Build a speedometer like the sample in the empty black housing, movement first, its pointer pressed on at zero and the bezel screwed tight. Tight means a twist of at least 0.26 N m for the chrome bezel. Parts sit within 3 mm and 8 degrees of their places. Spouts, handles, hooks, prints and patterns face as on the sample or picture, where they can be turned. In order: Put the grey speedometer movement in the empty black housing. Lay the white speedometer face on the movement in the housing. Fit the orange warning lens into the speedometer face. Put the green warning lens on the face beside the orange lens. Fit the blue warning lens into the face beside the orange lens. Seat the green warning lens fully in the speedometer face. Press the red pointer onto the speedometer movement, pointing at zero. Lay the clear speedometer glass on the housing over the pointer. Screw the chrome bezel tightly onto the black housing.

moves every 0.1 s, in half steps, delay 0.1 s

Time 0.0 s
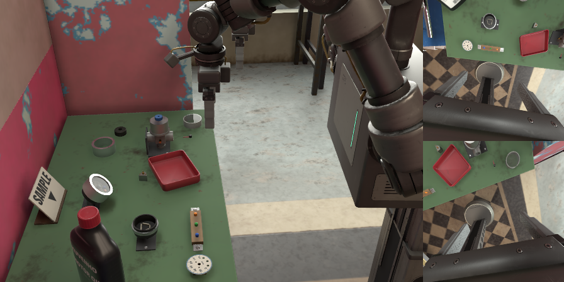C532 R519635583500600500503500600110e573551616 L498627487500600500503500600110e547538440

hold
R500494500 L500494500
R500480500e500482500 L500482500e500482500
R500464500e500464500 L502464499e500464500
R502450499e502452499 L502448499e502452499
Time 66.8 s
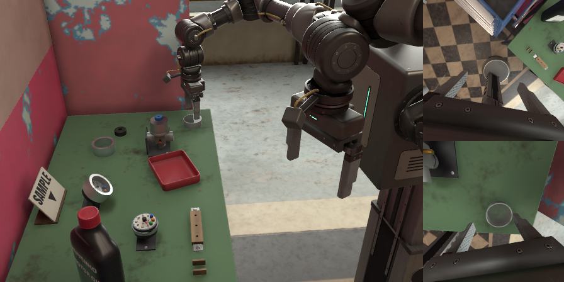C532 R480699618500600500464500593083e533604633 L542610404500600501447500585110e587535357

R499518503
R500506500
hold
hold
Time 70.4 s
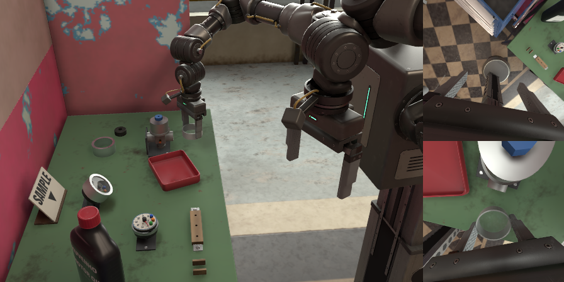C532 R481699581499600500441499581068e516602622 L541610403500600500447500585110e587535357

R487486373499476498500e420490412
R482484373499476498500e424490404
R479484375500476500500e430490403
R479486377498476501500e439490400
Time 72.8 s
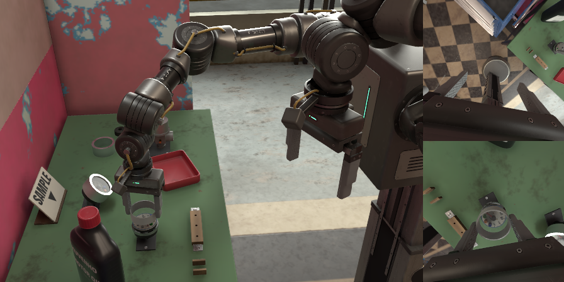C532 R455692473500600500402500518068e487600520 L542610403500600501447500585110e587535357

hold
hold
R500510500
R500520500
R500524500
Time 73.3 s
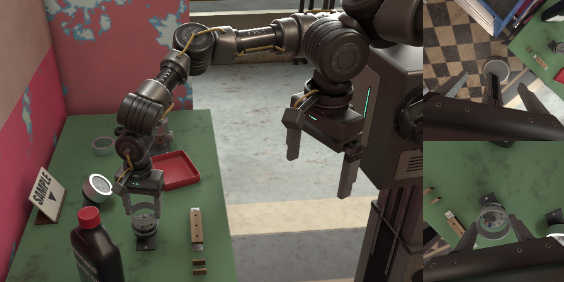C532 R455694473500600500402500518068e487601520 L542610403500600501447500585110e587535357

R500520500
R500516500
R501514502
R501512502
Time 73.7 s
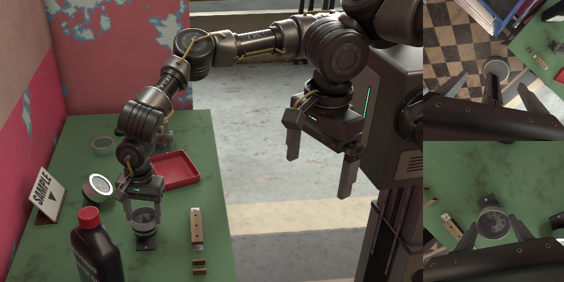C532 R454697473500600500402500518068e487604519 L541610403500600501447500585110e587535357

R500510500
hold
R500502500
hold
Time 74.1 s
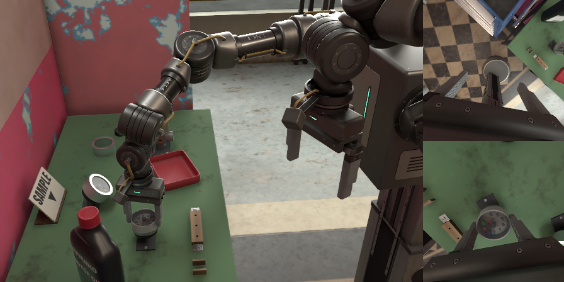C532 R454698473500600500402500518068e487605519 L542610403500600501447500585110e587535357

hold
R501502502500500500511
hold
hold
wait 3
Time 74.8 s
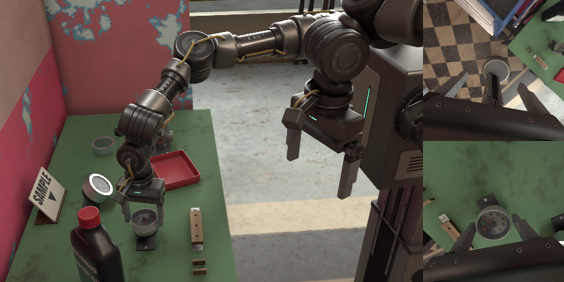C532 R454699473500600500402500518079e487605519 L541610403500600501447500585110e587535357

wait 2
R500482500
R500466500
R498454505500498500500e496462510
R498452512500494500512e494456518
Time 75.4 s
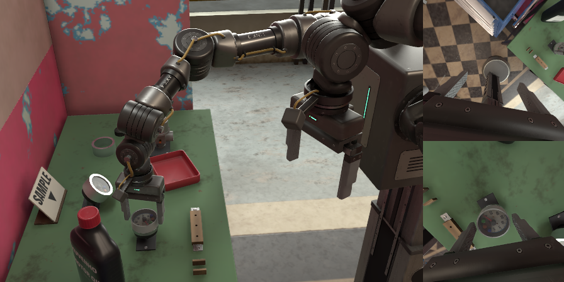C532 R454695473500600500402500518079e487601520 L541610403500600501447500585110e587535357

R495464535500480500500
R488480561500466500500
R481490590500452500500
R476490609500440500500
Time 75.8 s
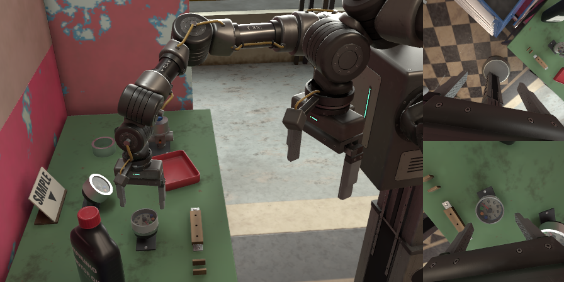C532 R453688481500600500400500501091e484594531 L542610403500600501447499585110e587535357

R474488621500434500500
R475488623500432500500
R476488625500432500500
R477488624500430500500e506482593
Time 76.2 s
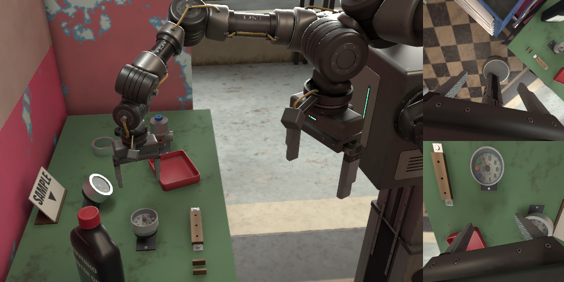C532 R447686506499600500410499456091e483588551 L541610404500600501447500585110e587535357

R475490623502430499500e509496589
R473490624502432499500e511504584
R474490625500430500500e514504581
R476488625500430500500e517502577
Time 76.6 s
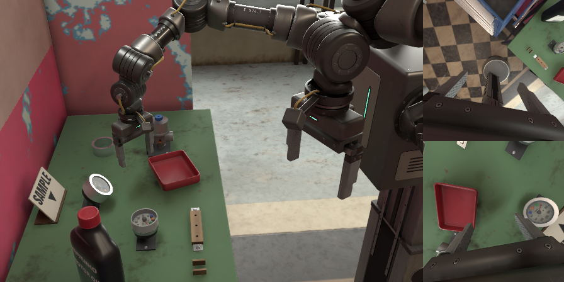C532 R443684527500600500436500423091e485588565 L542610403500600501447499585110e587535357

R477488622500430500500e517506569
R475488623502430499500e517506558
R475490623502430499500e515508548
R474488621500432500500e515506541
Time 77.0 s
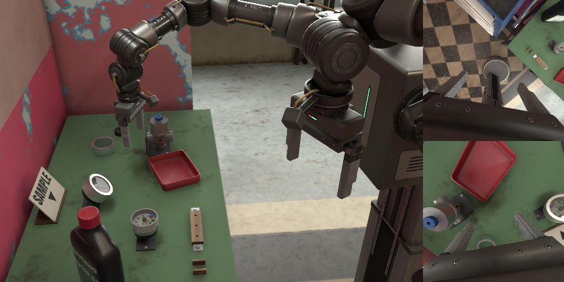C532 R438682553500600499480500402091e488588579 L542610404500600501447500585110e587535357

R477490611500436500500e513504531
R480492599501444502500e508506520
R484500578501454502500e503516512
R489508557501466502500
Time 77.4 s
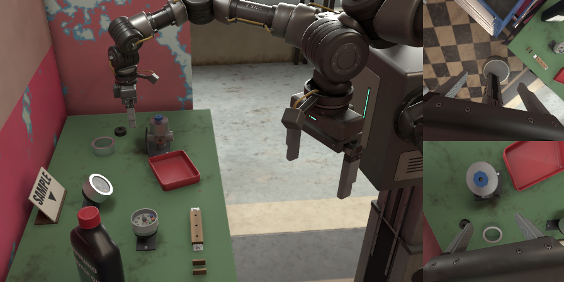C532 R433680576501600499524499403091e491590586 L541610404500600501447500585110e587535357

R494520533502480499500
R497524514502492499500
R499518503
hold
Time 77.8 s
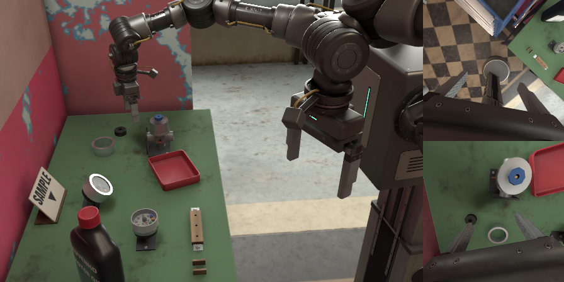C532 R431683584501600500539500408091e490593586 L542610404500600501447500585110e587535357

R500500500
hold
hold
B504500501
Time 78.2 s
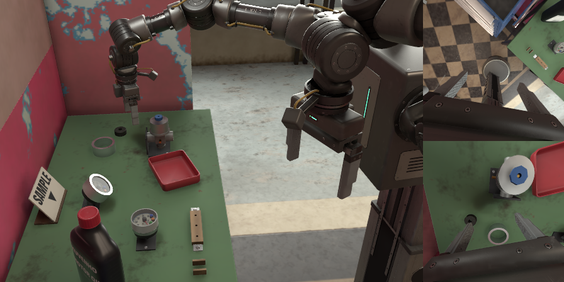C532 R431684584500600500539500408091e490594586 L542610404500600501447500585110e587535357

B517500504
B532500507
B543500510
B545501512
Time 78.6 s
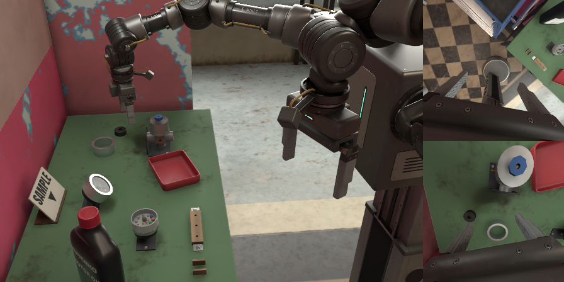C532 R426683582500600500540500408091e483594584 L538609402499600500447499585110e581535356

B539501511
B525500506
hold
hold
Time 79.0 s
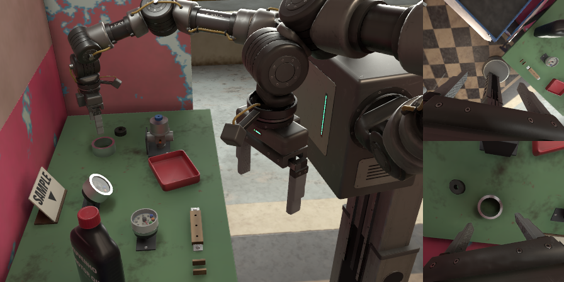C532 R403686572502600501542500409091e465594577 L519611395501600501444500583110e570535351

hold
hold
hold
hold
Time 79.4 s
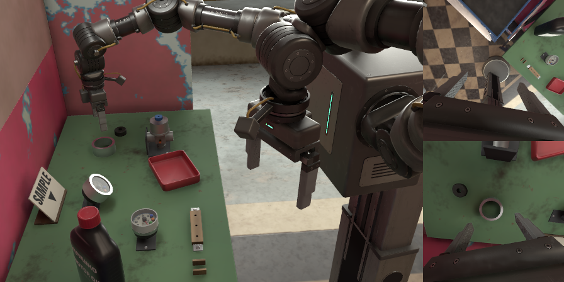C532 R408683574500600500542500409091e465594578 L525609397499600500444499583110e570535351

hold
hold
hold
hold
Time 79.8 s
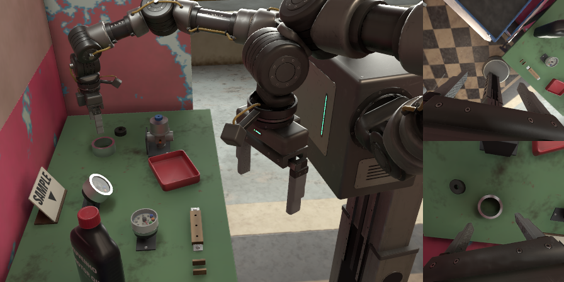C532 R405685572501600500542500409091e465594577 L521610396501600501444500583110e569535351

R506514504500498500500
R500538504500496500500e500532506
R497562508500494500500e500546511
R501568513499492503500e503552512 Le498500501
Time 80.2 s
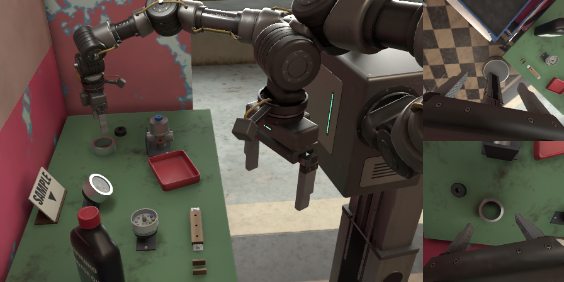C532 R407688573500600500544500410091e465599578 L523610396500600501444499583110e570536352

R507556512
R508532508
R505518502500498500500
hold
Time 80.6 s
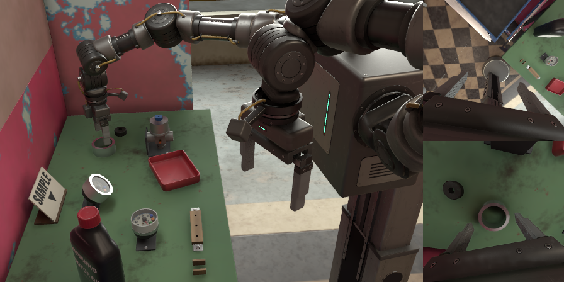C532 R408699576499600500547500412091e465606578 L523610397500600500444500583110e569535351

hold
hold
hold
hold
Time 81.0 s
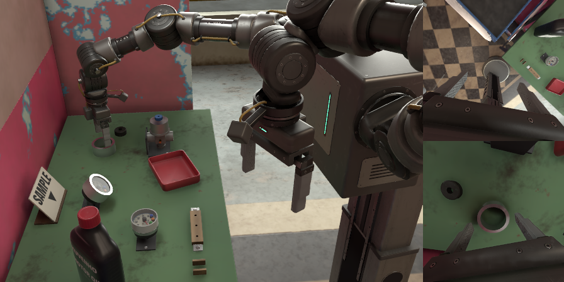C532 R407699575500600500547500412091e465606578 L522610396500600501444500583110e569535351

hold
hold
hold
hold
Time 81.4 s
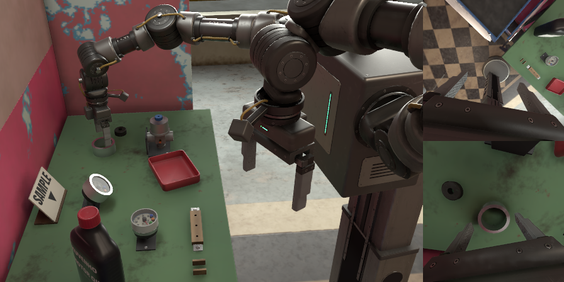C532 R407699576500600500547500412091e465606578 L523610396500600501444500583110e569535351

hold
hold
R497514499
R494528496
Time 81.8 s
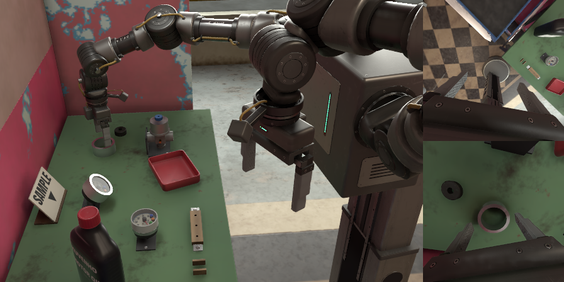C532 R407699576500600500547500412091e465606577 L522610396500600501444500583110e569535351

R495540498
R496538500
R500532500
R500522500
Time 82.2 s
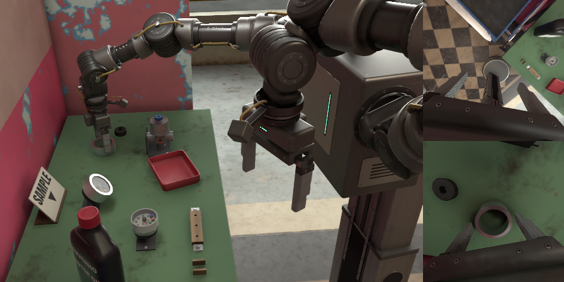C532 R406707575500600500547500412091e464612573 L522610396500600501444500583110e569535351

hold
hold
hold
R500500500500500500481
